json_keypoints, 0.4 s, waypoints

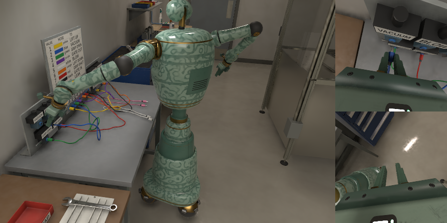R 105 -482 153, 49 0 -87, 1 -100 0, 26. L 25 823 166, 33 34 -88, 71 -70 0, 16. Base. Camera -1145 1042 827, 68 -56 -47, -61 -79 5
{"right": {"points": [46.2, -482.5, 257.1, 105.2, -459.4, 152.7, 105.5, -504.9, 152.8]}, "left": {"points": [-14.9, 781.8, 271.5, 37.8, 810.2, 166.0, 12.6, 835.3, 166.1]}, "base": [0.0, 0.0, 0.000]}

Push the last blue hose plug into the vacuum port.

{"right": {"points": [46.3, -482.7, 257.1, 105.2, -459.5, 152.6, 105.6, -505.0, 152.7]}, "left": {"points": [-13.6, 788.4, 273.3, 33.5, 822.3, 167.8, 19.3, 836.4, 167.9]}}
